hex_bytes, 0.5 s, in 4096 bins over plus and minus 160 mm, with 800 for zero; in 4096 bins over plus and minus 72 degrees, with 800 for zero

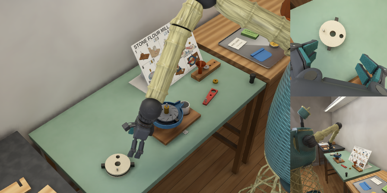R -86 1197 970, -34 94 0, 0 0 100, 112. Base. Camera 1299, -2 69 73, 100 3 0

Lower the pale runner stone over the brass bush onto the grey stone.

8E164F9EF8098187DB000800800800
